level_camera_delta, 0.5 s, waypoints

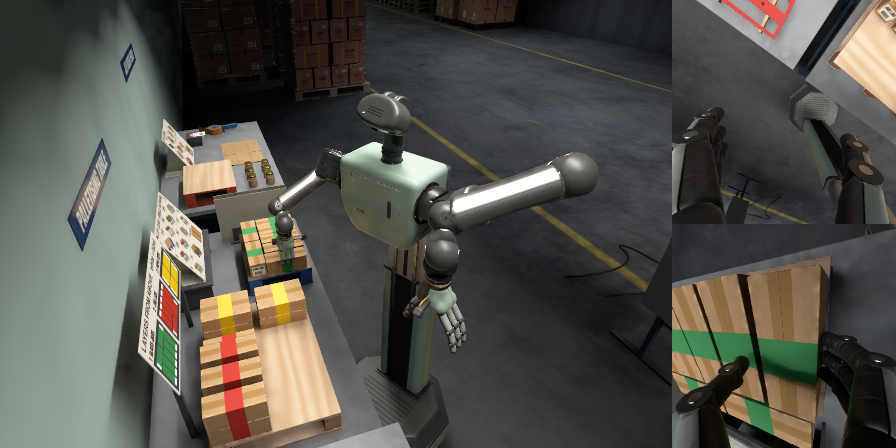R -273 1183 1567, -11 92 38, 26 39 -88, 80, tips 0 -50 145, 23 49 147, 0 48 146, -23 49 147. L 216 813 754, 0 100 0, -72 0 69, 126, tips 0 76 145, 23 -74 147, 0 -74 147, -23 -74 147. Base. Camera 1364, -2 55 84, 100 3 0

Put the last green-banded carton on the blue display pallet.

R498500507500500500498t500500500i500498499m500498500r500498499 L500500500 B500500500
